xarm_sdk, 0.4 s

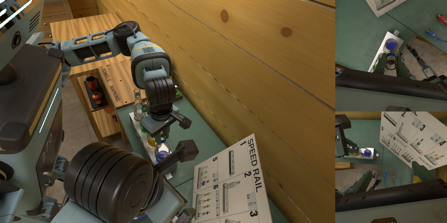R 451 -262 1187, 34 25 -91, 60 -80 0, 110. L 458 -31 1046, 1 0 -100, -81 -59 -1, 26. Base. Camera 429 -407 1578, 9 68 -73, 99 -12 1
right.set_servo_cartesian([450.7, -261.7, 1187.2, 179.9, -25.0, 36.6])
right.set_gripper_position(850)
left.set_servo_cartesian([458.5, -30.6, 1046.0, -179.6, -0.4, -53.9])
left.set_gripper_position(201)
base.move(0.0, 0.0, 0.0)

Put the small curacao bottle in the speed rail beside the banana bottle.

right.set_servo_cartesian([451.0, -261.6, 1187.5, 179.9, -25.0, 36.6])
left.set_servo_cartesian([458.3, -30.3, 1048.4, -179.7, -0.3, -53.8])
left.set_gripper_position(464)
base.move(0.1, -0.1, 0.0)
